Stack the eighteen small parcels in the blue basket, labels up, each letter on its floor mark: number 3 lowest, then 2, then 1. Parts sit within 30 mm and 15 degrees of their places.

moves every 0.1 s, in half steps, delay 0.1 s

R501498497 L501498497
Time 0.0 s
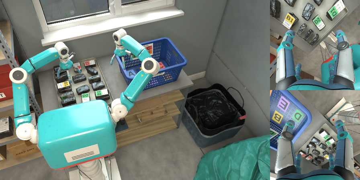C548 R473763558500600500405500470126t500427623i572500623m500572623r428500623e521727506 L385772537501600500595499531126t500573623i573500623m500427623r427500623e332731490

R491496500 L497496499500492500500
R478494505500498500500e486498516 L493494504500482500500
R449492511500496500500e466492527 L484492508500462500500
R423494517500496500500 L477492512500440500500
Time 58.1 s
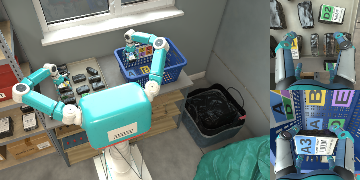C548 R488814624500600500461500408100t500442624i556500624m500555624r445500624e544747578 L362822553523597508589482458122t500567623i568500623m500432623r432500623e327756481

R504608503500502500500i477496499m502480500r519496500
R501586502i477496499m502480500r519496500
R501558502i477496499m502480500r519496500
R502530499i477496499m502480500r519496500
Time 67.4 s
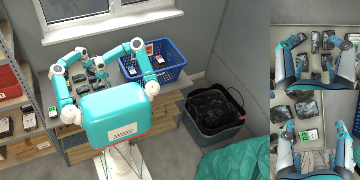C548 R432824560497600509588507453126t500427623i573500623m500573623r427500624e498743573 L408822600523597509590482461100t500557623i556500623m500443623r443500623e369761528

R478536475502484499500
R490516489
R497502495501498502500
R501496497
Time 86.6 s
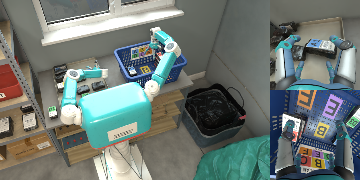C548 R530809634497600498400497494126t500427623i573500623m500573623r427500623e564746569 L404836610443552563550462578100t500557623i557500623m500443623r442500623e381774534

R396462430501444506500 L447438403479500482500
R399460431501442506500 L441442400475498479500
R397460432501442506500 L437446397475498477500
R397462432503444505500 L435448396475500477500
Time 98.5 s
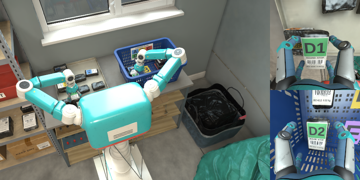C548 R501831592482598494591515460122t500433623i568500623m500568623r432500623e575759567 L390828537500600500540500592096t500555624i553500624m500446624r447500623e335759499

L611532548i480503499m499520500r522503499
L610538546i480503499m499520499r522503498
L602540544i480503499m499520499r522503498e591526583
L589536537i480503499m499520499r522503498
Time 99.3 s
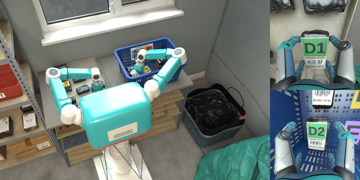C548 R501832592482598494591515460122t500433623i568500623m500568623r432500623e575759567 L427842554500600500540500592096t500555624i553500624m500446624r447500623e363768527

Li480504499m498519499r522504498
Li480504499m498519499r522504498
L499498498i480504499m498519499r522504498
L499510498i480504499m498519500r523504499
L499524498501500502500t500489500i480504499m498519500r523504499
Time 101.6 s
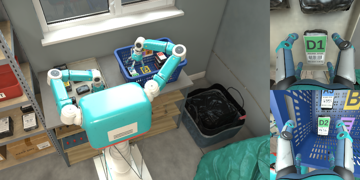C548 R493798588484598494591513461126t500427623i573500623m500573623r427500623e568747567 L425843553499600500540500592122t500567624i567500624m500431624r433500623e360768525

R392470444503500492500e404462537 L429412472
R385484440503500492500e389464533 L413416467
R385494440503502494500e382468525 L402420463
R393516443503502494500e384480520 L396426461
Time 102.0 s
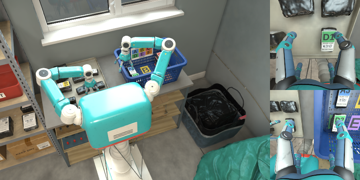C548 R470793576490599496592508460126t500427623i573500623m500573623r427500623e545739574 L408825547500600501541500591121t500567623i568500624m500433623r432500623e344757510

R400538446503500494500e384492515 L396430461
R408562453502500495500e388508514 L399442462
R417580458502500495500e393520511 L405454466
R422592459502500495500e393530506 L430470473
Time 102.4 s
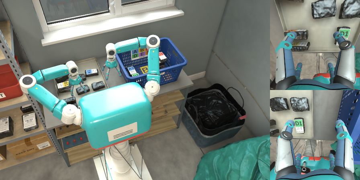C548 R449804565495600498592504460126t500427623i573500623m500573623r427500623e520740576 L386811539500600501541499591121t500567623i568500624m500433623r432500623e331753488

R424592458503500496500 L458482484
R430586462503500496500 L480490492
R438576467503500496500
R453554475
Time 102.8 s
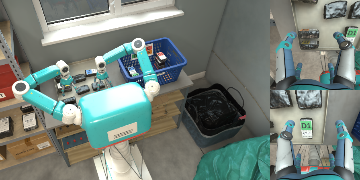C548 R433824556499600499592500460126t500427623i573500623m500573623r427500623e497748575 L377808536500600500541500591121t500567623i568500624m500433623r432500623e329752482

R471534483500500500500
R489514492
R498502496
hold
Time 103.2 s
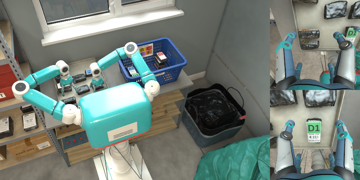C548 R427830553500600499592500460126t500427623i573500623m500573623r427500623e492751574 L378808536500600500541500591121t500567623i568500624m500433623r432500623e329752482

hold
R501512497
R499530494
R498552492502500499500
R498566492
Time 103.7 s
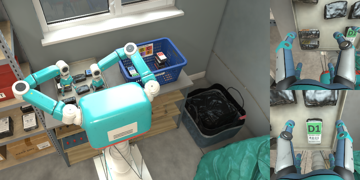C548 R427835553500600499592500460126t500427623i573500623m500573623r427500623e490755574 L378808536500600500541500591121t500567623i568500624m500433623r432500623e329752482

R498566492
R500556496
R501540497
R501522497
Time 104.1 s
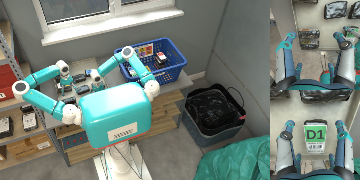C548 R427849552500600500592500460126t500427623i573500623m500573623r427500623e487762575 L378808536500600500541500591121t500567623i568500624m500433623r432500623e329752482

R502508499
hold
hold
R501498497t500505500i496500500m500494500r504500500 Lt500504500i503500499m500496500r497500500
R501500497t500513500i488500500m500487500r512500500 L502498499t500505500i505500499m500495500r495500500
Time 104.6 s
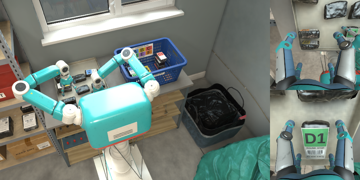C548 R427851552500600500592500460126t500428623i572500623m500572623r428500623e486763575 L378808536500600500541500591123t500568623i568500623m500432623r432500623e329752482

Rm500487500 Li505500500
Rt500510500i490500499m500488500r511500499 Lt500502500i503500500m500498500
Rt500506500i490500499m500488500r511500499
Rt500505500i489500500m500494500r510500500
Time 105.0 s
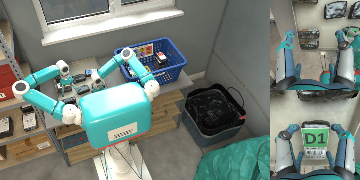C548 R427852552500600500592500460101t500442623i558500623m500556623r442500623e486763575 L378808537500600500541500591126t500573623i573500623m500427623r427500623e329752483

Rt500504500i495500500m500499500r501500500
R500496500t500499500m500497500r503500500
R500488500t500500501i490500500m500488500r512500500
R502474499t500506502i481500500m500479500r522500500
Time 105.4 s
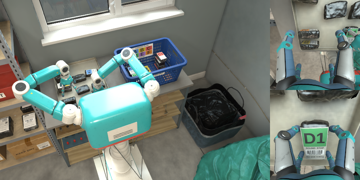C548 R427851552500600500592500460098t500443623i555500623m500554623r444500623e487763575 L378808537500600500541500591126t500573623i573500623m500427623r427500623e329752483

R507454501t500511501i477500499m500476498r525500499
R517434507t500512501i480500499e529456503 L503496501
R533416516e548442506 L509496509
R551404525 L520496521500498500500
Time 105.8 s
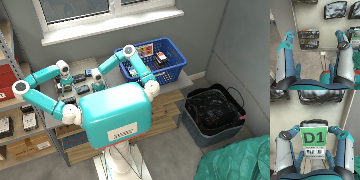C548 R431838554500600500592500460095t500444624i552500623m500552623r445500623e493754575 L378808537500600500541500591126t500573623i573500623m500427623r427500623e330752484

R563398530m499478498 L537500541
R570396535m499478498 L554506560500498500500
R571394537 L567514576500498500500e552502590
R573394536i481499499m499478498r524499499 L573520584500498500500
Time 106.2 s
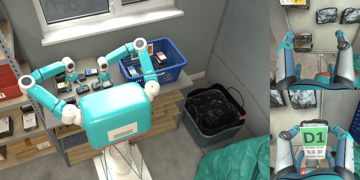C548 R445816562500600500592500460095t500444624i552500623m500552623r445500623e513742577 L389810550500600500539500592126t500573623i573500623m500427623r427500623e338753499

R573396536i481499499m498478498r524499499 L574526586500498500500
R574400538i481499499m498478498r524499499 L574534586502496499500
R582414541i481499499m498478498r524499499 L571542585
R591430545i481499499m498478498r524499499e595488480 L568546579502498499500
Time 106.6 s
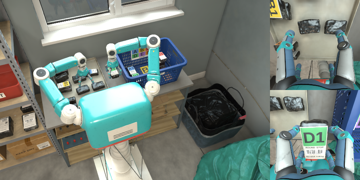C548 R462795571500600501592501460095t500444624i552500623m500552623r445500623e534736574 L405818569500600500537500593126t500573623i573500623m500427623r427500623e354758519

R601454551i481499499m498478498r524499499e597502479 L564546570
R607478555499500498500i481499499m498478498r524499499e598516480 L552544561502498499500
R608504556i481498499m497478498r524498499e594528481 L536534542
R602528553i481498499m497478498r524498499e585534481 L522520525500498500500
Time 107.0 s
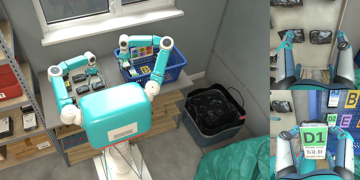C548 R484790583500600500592500460095t500444624i552500623m500552623r445500623e556739569 L416828583500600500536500593126t500573623i573500623m500427623r427500623e368765529

R586558543i481498499m497478498r524498499 L512508510
R565582534i481498499m497478498r524498499
R543596523i481498499m497478498r524498499 L499498498
R524594512t499511500i481498499m497478498r524498499
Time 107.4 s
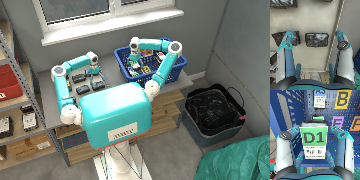C548 R499807591500600500592500460095t500444624i552500623m500552623r445500623e568748568 L418829584500600499536501593126t500573623i573500623m500427623r427500623e370766530

R513574504t499511500i481498499m496478498r524498499
R505546502t499511500i481498499m496478498r524498499
R502520499i481498499m496478499r524498499
Rt499511501i481497499m496478499r524498499
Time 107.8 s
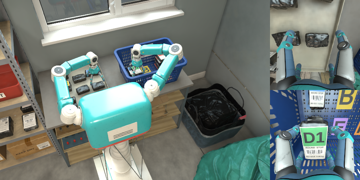C548 R501819592500600500592500460095t500444624i552500623m500552623r445500623e569752569 L418829584500600499536500593126t500573623i573500623m500427623r427500623e370766530

Rt499511501i481497499m496478499r524497499
Ri481497499m496478498r524497498
R499498498t499511500i482497499m496478498r524497498 L502500499
R501514497t499511500i482497499m496478498r524497498e498498501 L504510500
R503532496502502499500t499511500i482497499m496478498r524497499 L507528501
R504544498503502501500i482497499m496478498r524497498 L510550502
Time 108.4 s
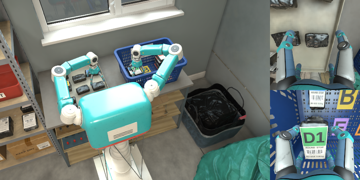C548 R501822592500600500592500460095t500444624i552500623m500552623r445500623e568752570 L418831584500600500536500593126t500573623i573500623m500427623r427500623e371768531

R502548499t499511501i482497499m496479498r524497499 L512566501503500501500
R501534497t499511501i482497499m496479498r524497499 L508566503
R501516497i482497499m495479498r524497498 L504556500
R501504497t499511500i482497499m495479498r525497498 L501538497
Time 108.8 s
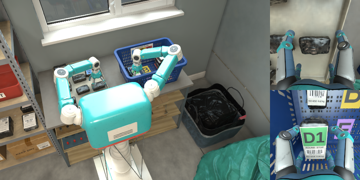C548 R501831592500600501591501459095t500444624i552500623m500552623r445500623e568755571 L420845585500600500536500593126t500573623i573500623m500427623r427500623e373776532

Rt499511500i482497499m495479498r525497498 L501522497
Rt499511500i483497499m495479498r525497498 L502508499
Rt499511500i483497499m495479498r525497498
Rt499511501i483497500m495479499r525497499
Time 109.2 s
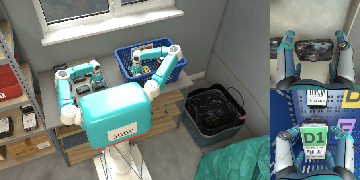C548 R501831592499600501591501459095t500444624i552500623m500552623r445500623e568755571 L420850585500600501536500593126t500573623i573500623m500427623r427500623e373778532

Rt499511501i483497500m495479499r525497499
Rt499508501i487497500m497484499r519498500 Lt500495500i496500500m500505500r506500500
Rt500503500i495499500m499495500r506499500 L499498498t500487500i488500500m500513500r513500500
R502496499t500499500i501500500m500501500r499500500 Li488500500r513500500
Rt500498500i502500500m500502500r498500500 Lt500490500i489500500m500511500r512500500
R499494498t500497500i503500500m500503500r497500500 L502498499t500494500i489500500m500511500r512500500
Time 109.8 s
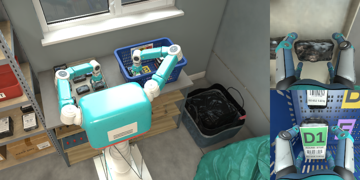C548 R501831592499600501591501459098t500443624i554500623m500554623r444500623e568755571 L420850585500600501536499593108t500561623i562500623m500439623r439500623e373778532

R499486498t500496500i504500500m500504500r496500500 Lt500498500i499500500m500502500r502500500
R499474498500502500500t500488499i514500500m500514500r488500500 Lt500500501i492500501m500508501r509500501
R499452498t500486499i518500500m500518500r485500500 Lt500494502i483500501m500517501r518500501
R499428498499502503500i514500499m500514499 L499496498t500489502i477500500m500523500r524500500
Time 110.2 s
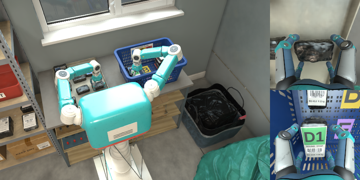C548 R501827591500600501591501458116t500434624i563500624m500563624r435500623e569754570 L420850585500600501536499593105t500560623i559500623m500442623r442500623e373778532

R497406499497504504500t500496500r495500500 L499484498i478500501m500521500r522500500
R493392499497508506500i501500500e505466479 L499468498501500497500
R480394501492516515500e502470483 L499440498504500487500
R469404501486528525500e502480487 L498416496510500472500i478501500r521501500
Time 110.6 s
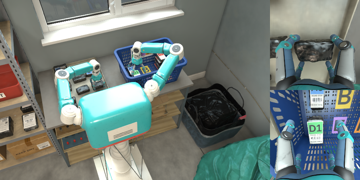C548 R499807592495600499589504454126t500427623i573500623m500573623r427500623e570748566 L420846585502600501536498593102t500559624i558500624m500444623r444500623e370775531

R454424503476540537500 L496398497520500451500i478501500r521501500
R442440505469550545500 L494388497526502432500
R434452507461554547500 L491382496533504420500
R432456508452554547500 L494378497536502414500
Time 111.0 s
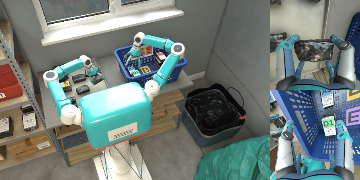C548 R488791593465593487566515426126t500427623i573500623m500573623r427500623e571748565 L420823585542589516530469590102t500559624i558500624m500444623r444500623e348775518

R432458508444550545500 L494378497536502414500i478501500r521501500
R432460508442546544500 L494380497536502414500i478502500r521502500
R431464507438542541500 L496388497534502419500i478502500m501520500r521502500
R433470506433536540500e486526521 L497400499531500425500i478502500m501520500r521502500
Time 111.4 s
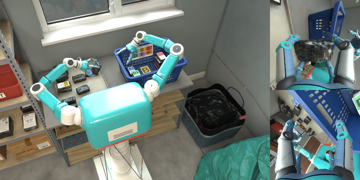C548 R472782594430566472532494405126t500427623i573500623m500573623r427500623e569752569 L419796585585539534499436577102t500559624i558500624m500444623r444500623e337793506

R433480506427530538500 L500426500522500443500i478502500m501520500r521502500
R431490507426524536500 L499452498516500465500i478502500m501520500r521502500
R435498505430516534500 L502474499509500482500i478502500m501520500r521502500
R444502505437512531500 Li478502500m501520500r521502500
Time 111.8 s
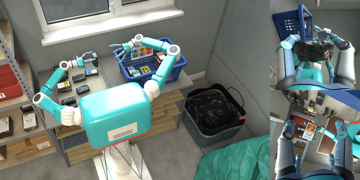C548 R456778596410525464520450416126t500427623i573500623m500573623r427500623e564762576 L419782585593501538474429566102t500559624i558500624m500444623r444500623e339806504

R461502502453506522500 Li478503500m501521500r521503500
R475500500472502515500 Li478503500m501521500r521503500
R487498498486500507500 Li478503500m501521500r521503500
L501496497i478503500m501520500r521503500
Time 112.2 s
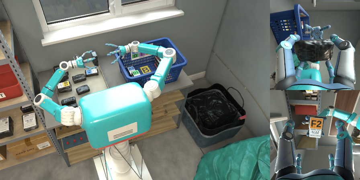C548 R448778597407501463526430434126t500427623i573500623m500573623r427500623e560770580 L419781585593500538473430566102t500559624i558500624m500444623r444500623e339806504

L501496497i478503500m501520500r521503500
Li478503500m501520500r521503500
R498496496 Li478503500m501521500r521503500
R486496491 Li478504500m502521500r521504500
R468496483 Li478504500m502521500r521504500
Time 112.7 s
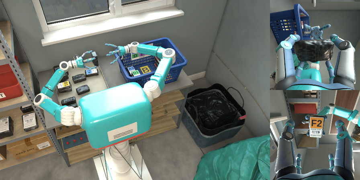C548 R447778597407500463526429435126t500427623i573500623m500573623r427500623e559770580 L419781585593500538473430566102t500559624i558500624m500444623r444500623e339806504

R443496473 Li478504500m502520500r521504500
R423498466 Li478504500m502520500r521504500
R422498464500498500500 Li478504500m502520500r521504500
R434496469 Li478504500m502520500r521504500
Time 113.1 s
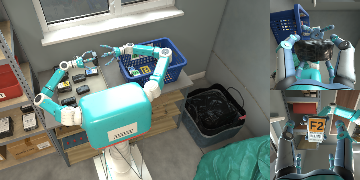C548 R434778591407500463526429435126t500427623i573500623m500573623r427500623e549772584 L419781585593500538473430566102t500559624i558500624m500444623r444500623e339806504

R455496478 Li478504500m502520500r521504500
R473498487 Li477504500m502520500r521504500
R487498493 Li477504500m502520500r521504500
Li477504500m502520500r521504500
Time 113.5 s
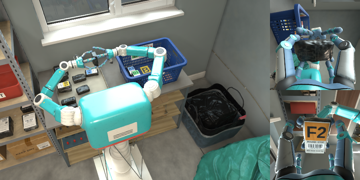C548 R425778587407500462527429435126t500427623i573500623m500573623r427500623e544772585 L419781585593500538473430566102t500559624i558500624m500444623r444500623e339806504

Li477504500m502520500r521504500
Li477505500m502520500r521504500
Rt500504500i496500500m500495501r505500500 Li477505500m502520500r521505500
Rt500512500i488500500m500487501r512500500 Li477505500m502519500r520505500
R499496498 Li477505500m502519500r520505500
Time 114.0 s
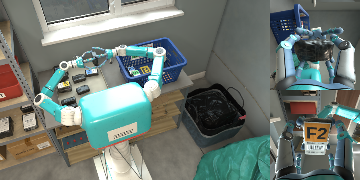C548 R425778587407500462526429435123t500432624i568500624m500568624r432500624e544772585 L419781585593500538473430566102t500559624i558500624m500444623r444500623e339806504

Rt500510499i490500499m500489499r511500499 Li477505500m502519500r520505500
Rt500507499i501500499m500490499r511500499 Lt500489501i477505500m502519501r520505500
Rt500506500i503500500m500499500r510500500 Li477505500m502519501r520505500
Rt500505500m500503500r501500500 Li477505500m502519501r520505500
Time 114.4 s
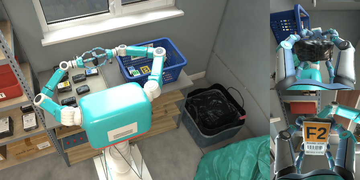C548 R424778587407500462527429435102t500443623i564500623m500559623r444500623e543772585 L419782585593500538473430566102t500559624i558500624m500443624r444500623e339806504

Rt500499501i494500501m500495501r504500501 Li477505500m502519500r520505500
Rt500501502i484500502m500484501r513500501 Li477505500m502519500r520505500
Rt500507501i475500501m500475499r522500499 Li477505500m502519500r520505500
Rt500510501i474500501m500474499r524500498 Li476505500m502519500r520505500
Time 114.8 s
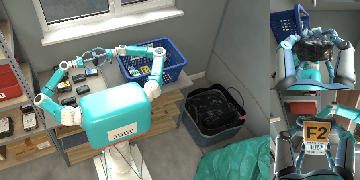C548 R424778587407500462526429435099t500444624i560500623m500557623r446500623e543772585 L419782585593500538473430566102t500559624i558500624m500444624r444500623e339806504

Rt500510500r524500498 Li476505500m502519500r520505500
Li476505500m502519500r520505500
Ri478500500 Lt500492501i482503500m502514500r515503500
R502500499 Lt500497501i494501501m501505501r505501501
R504500498 L498496496t500501500i501500500m500499500r499500500
Lt500502500i502500500m500498500r498500500
R503498501 Lt500503500i503500500m500497500r497500500
R505498502e503494501 L493496495t500504500i503500500m500496500r496500500
R510498502503500501500e509492495 L484498490t500512499i511500500m500488500r486500500
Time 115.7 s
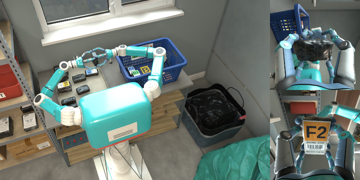C548 R425778587407500462526429435099t500444624i559500623m500556623r447500623e544772585 L419781585593500538473430566108t500562624i562500623m500440624r441500623e339806504

R522496504504500500500 L466500482499500503500t500509499i513500499m500488499
R532498506509500495500i479499501m499478500 L450508478496500509500t500507499i508500500
R534504496524500490500i479499501m499478500 L444518475487500523500
R527518483541496483500i479499501m499478499r523499498 L449534475479500538500
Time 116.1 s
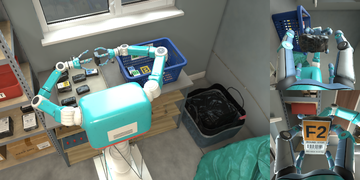C548 R430779588407505463525432431099t500444624i559500623m500555623r447500623e549768583 L410783582592506538477430568126t500572623i574500623m500428623r427500623e334802498

R513536468557490475500i479499501m499478499r523499498 L457552477471500556500i498500500m500499500
R498554458569486468500i480499501m498478499r523499498 L465568484462496570500i499500500
R490566451575480466500i479498500m498478499r523499498 L469578484458494576500
R488574447574472464500i479498500m498478499r523498498 L472582485459492578500
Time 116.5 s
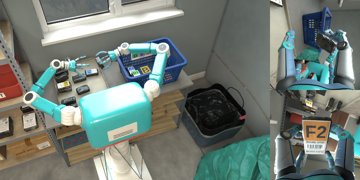C548 R432790581415539465521465409099t500444624i559500624m500555623r447500623e545753580 L401797578579553532504445583126t500573623i572500623m500427623r427500623e330783497

R488576447570466461500i479498500m498478499r523498498 L471584488460490579500
R487578448566462461500i480498500m498478499r523498498 L473584487462490578500
R488578450562456459500i480498500m498478499r523498498 L477582487466492574500
R487580448557452457500i480498500m498478499r523498498e366436450 L481574490472492567500
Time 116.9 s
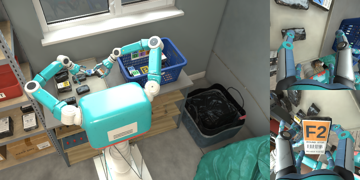C548 R430809570440576476543505410099t500444624i559500623m500555623r447500623e524736575 L394817574533594513521480596126t500573623i573500623m500427623r427500623e338771508

R487582448551448455500i480497500m497478499r523498498 L485554492480494549500
R487584448545446452500i480497500m497478499r523497498 L492534493489496531500
R487580453537448454500i480497501m497478499r523497498 L495516496495498516500
R489572456528452458500i480497501m497478499r523497498
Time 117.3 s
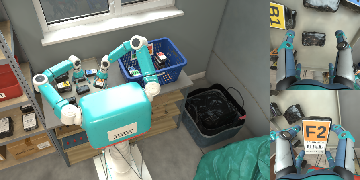C548 R428829560478597491578512438099t500444624i559500623m500555623r447500623e493731562 L390829572501600500520500598126t500573623i573500623m500427623r427500623e345770515

R492554468519464467500i480497501m497479499r523497498
R495532478509478479500i480497500m497479499r523497498
R499514489504490491500i480497500m497479499r524497498
R500502496i480497500m497479499r524497498
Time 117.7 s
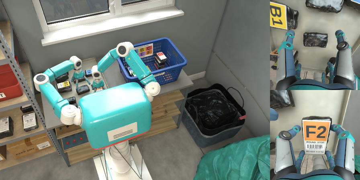C548 R427840554500600500591500459099t500444624i559500623m500555623r447500623e480736557 L389829572500600500520500598126t500573623i573500623m500427623r427500623e346770515

Rt499511501i480496501m497479499r524497498
Ri480496501m497479499r524496498
Ri481496500m496479499r524496498
Ri481496500m496479499r524496498e506508512
Ri481496500m496479499r524496498e515518528
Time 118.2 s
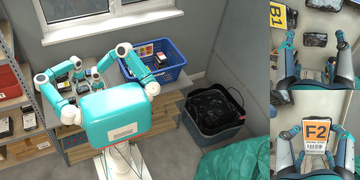C548 R427840554500600501592501460099t500444624i559500624m500555623r447500623e481737558 L390829573500600500520500598126t500573623i573500623m500427623r427500623e345770515

R502498499t499512500i481496501m496480499r524496498e518526535
R502500499t499512500i481496501m496480499r524496498e519530537 L502500499t500497500i497500500m500504500r503500500
R503510496t499512500i481496501m496480499r524496498e511532530 L501510497500502500500t500496501i494500502m500506502r506500502
R503522496500502500500i481496501m496480500r525496498e499526516 L500526496500504500500t500498500i498500500m500502500r502500500
